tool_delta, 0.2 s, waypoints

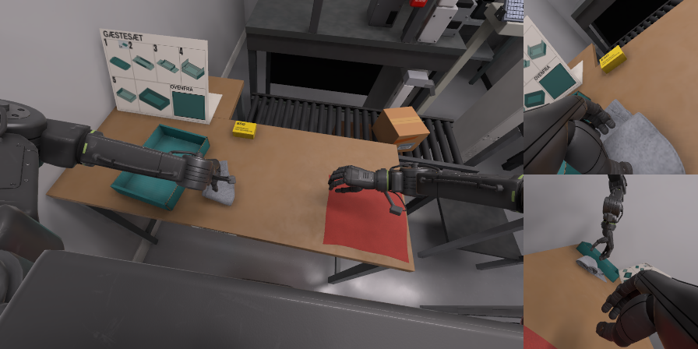R 225 591 305, -45 89 13, -85 -46 25, 12, tips 12 27 104, 18 51 105, 3 51 105, -11 52 102, -23 54 91. L -142 593 333, 1 100 -9, 6 -9 -99, 46, tips 12 -10 104, 18 -68 105, 3 -69 105, -10 -69 102, -23 -70 92. Base. Head 8 59. Camera 1473, 0 86 52, 100 0 0

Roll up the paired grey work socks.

R500500500500500500501t500500501i500500500m500500500r500500500l500500500 L501504498506500500500t500499500i500501500m500499500r500500500l500500500 B500500500
